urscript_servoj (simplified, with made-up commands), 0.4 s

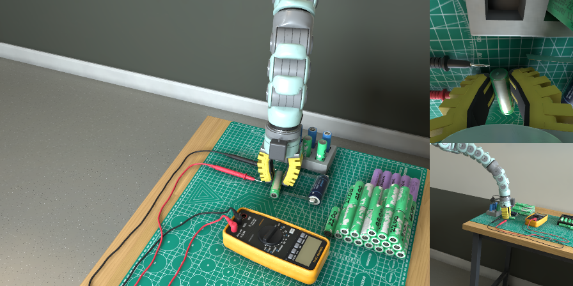R joints 23 26 23 -8 8 -13 8, 461 -397 19, 3 -20 -98, 99 14 0, 18. Torso joints 630. Camera 677 -1127 748, -34 69 -64, 91 41 -4
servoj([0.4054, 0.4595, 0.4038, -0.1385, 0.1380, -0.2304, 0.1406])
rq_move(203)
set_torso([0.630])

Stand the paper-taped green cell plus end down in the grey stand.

servoj([0.3467, 0.4905, 0.4617, -0.1444, 0.0637, -0.2450, 0.1258])
rq_move(211)
